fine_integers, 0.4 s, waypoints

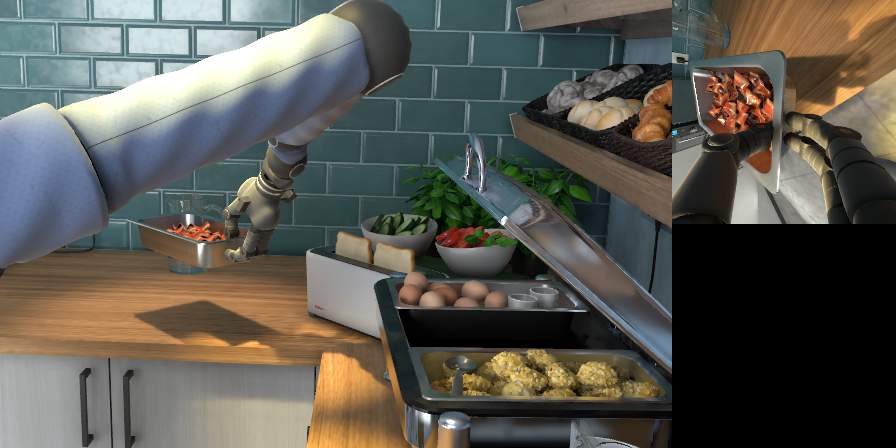R 827 321 217, 0 63 -77, -1 -77 -63, 2, tips 0 -14 176, 15 11 178, -15 10 178. Camera -125 -1016 612, 66 72 -21, 74 -67 2
82684,32138,21671,-24569,136,43,207,0,-1409,17613,1517,1052,17756,-1517,1043,17765

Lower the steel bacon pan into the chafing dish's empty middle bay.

80210,24440,27120,-23791,5592,-1788,0,0,955,16365,1517,-811,16870,-1517,-821,16865
